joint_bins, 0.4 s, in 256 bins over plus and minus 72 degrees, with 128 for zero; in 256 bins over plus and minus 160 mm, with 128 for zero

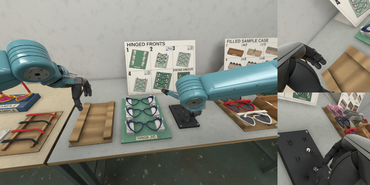R joints 131 48 -119 127 76 -103 144, 481 -293 29, 0 0 -100, 36 -93 0, 3, tips 18 34 107, 18 60 107, 6 43 74. L joints 116 39 -85 107 68 -79 61, 593 129 113, -1 0 -100, -99 17 1, 71, tips 15 -4 124, 21 -90 126, 4 -90 126. Torso joints 149. Base. Camera 228 -18 394, 79 -16 -60, -20 -98 0

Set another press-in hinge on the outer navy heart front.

127 126 125 126 128 130 132 8 128 128 128 128 128 128 128 128 128 128 128 128 128 128 128 128 188 128 128 128 128 128 128 128 128 128 127 128 128 128
